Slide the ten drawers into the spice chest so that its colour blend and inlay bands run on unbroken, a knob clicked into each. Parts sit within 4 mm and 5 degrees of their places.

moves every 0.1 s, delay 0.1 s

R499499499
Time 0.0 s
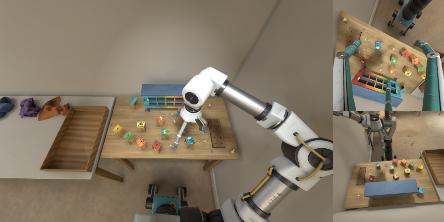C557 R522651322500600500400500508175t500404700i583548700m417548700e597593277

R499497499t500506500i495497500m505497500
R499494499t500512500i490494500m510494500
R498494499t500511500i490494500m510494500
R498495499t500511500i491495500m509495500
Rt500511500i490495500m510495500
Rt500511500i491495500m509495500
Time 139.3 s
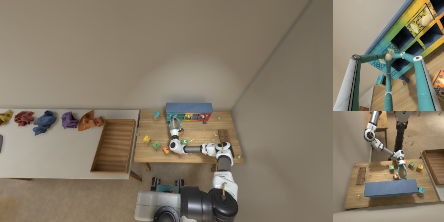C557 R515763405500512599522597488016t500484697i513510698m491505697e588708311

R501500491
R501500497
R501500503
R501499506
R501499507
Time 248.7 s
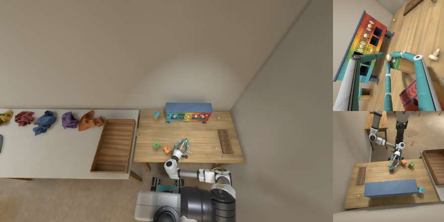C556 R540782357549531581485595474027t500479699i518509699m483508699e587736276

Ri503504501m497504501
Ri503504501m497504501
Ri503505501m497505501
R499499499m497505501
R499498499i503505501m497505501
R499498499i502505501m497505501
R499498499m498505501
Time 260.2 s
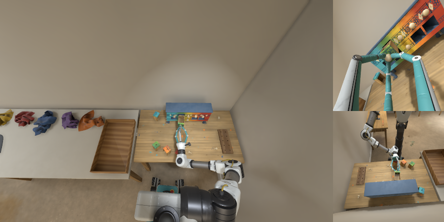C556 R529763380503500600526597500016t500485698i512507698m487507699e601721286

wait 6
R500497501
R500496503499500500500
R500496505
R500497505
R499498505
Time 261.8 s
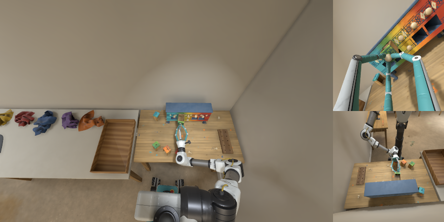C556 R528762384503501600526597498016t500485698i512507698m487507699e601720288

R499499504500499500500e502495505
R501499505500498500500
R502499504
hold
hold
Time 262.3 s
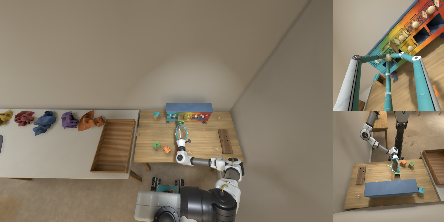C556 R529762386501501600526597499016t500485698i512507698m487507699e601718289

hold
R503499504500497500500
R507499511500494500500
R510499521501493499500
R508500529500493500500
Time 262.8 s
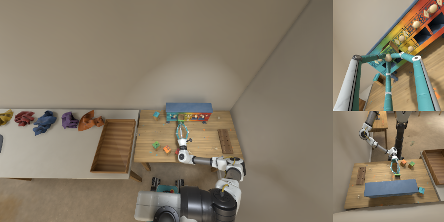C556 R530762388497501600526597500016t500485698i512507698m487507699e603717290

R506500535500495500500
R503499537500496500500
R501499532
R500499524
R499499516e495496509
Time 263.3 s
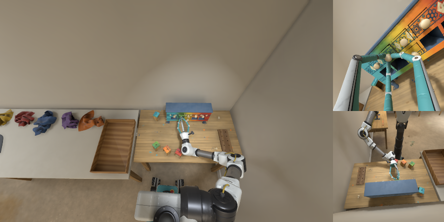C556 R532763402491501600526597502016t500485698i512507698m487507699e603713294

R499498510e497496507
Rm525485488
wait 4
Rt500508498i488493496m513492495
Rt500499500i500500501m500500501
Ri501500500m499500500
Rt500499500i501501500m499501500
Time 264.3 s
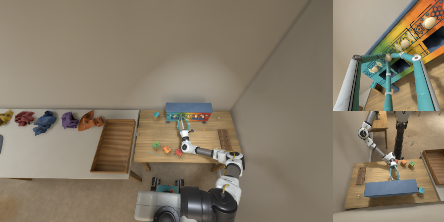C556 R532763406491501600526597502019t500484698i513508699m486508700e602712297

Rt500499500i501501499m499501499
Rt500497500i502501500m498501500
Rt500494500i505503500m495503500
Ri505503500
Rt500497501i504502500
hold
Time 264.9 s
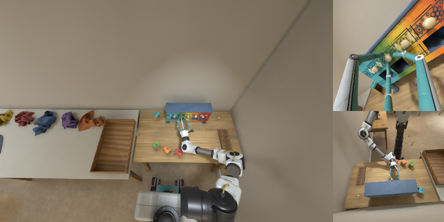C556 R532763406491501600526597502033t500477699i519511699m480512699e602712297

hold
R498498499
R497498498
R497498495
R498498490498500503500
R499497486494500509500
R500496485487501519500
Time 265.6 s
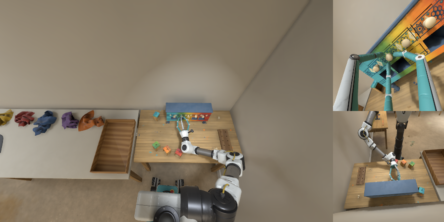C557 R532763405491501600525597501034t500477699i520512699m480512699e602712296

R500494487480501530500
R500492491473504540500e527482487
R500491496467506548500e528477489
R500490500462510550500e525473494
R500490502460514549500e521470500
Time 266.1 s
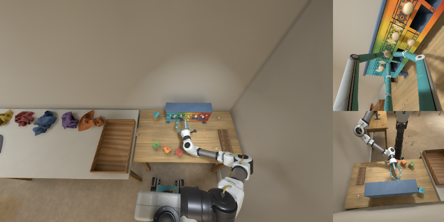C556 R532763401488527595479593471034t500477699i520512699m480512699e611706291

R500490501459518546500t500499500e516468508
R500494497459522541500
R502499490458526535500
R504504481458530530500
R505510471459534524500
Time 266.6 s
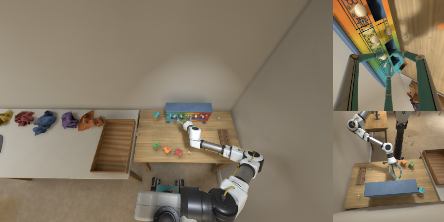C556 R533762399479567571421531448035t500476699i520512699m480512699e617694294

R507515462460538518500
R508518456462542511500
R509520455464546506500e486499517
R508521455467549500500e481503519
R508521455469553495500e475509521
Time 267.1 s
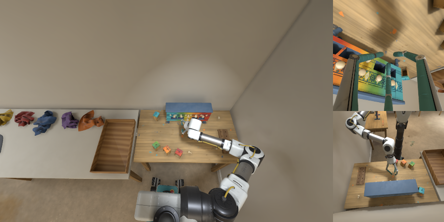C556 R537771382488593534401488498035t500476699i520512699m480512699e615690300

R508522455472556489500e470514522
R507523455476558484500e467518521
R508524456479559480500e465521518
R508525458483557477500e466522514
R509525462487551477500
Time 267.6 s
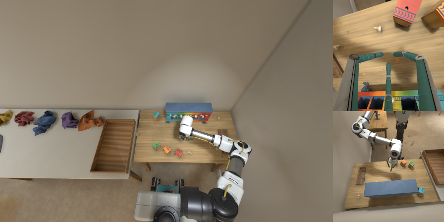C557 R543781360514599493433514573035t500476699i520512699m480512699e603696308

R508524468491541480500
R507521476494528485500e487508504
R505516485497516491500e494499505
R503509492e499495504
R501504496500503499500e501497501
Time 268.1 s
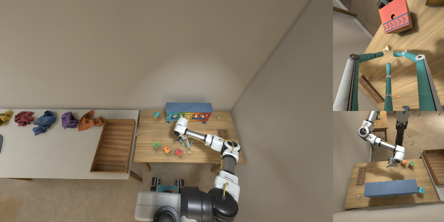C557 R547791345528590467489537592035t500476699i520512699m480512699e594702311

hold
hold
hold
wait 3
R499501498t500502500i499499500m502499500
R499505495t500509498i491494497m510494497
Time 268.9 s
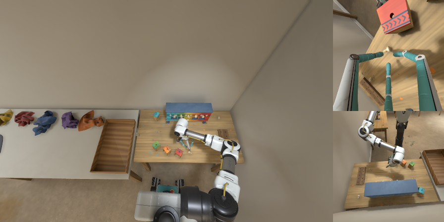C557 R548792345528590466492537592035t500476699i520512699m480512699e594701312

R499511491500499500500t500502500i498499500m502499500
R499516488t500508498i490494497m510494497
R499519487t500497501i504502502m496502502
R500520487500499500500
R502519489
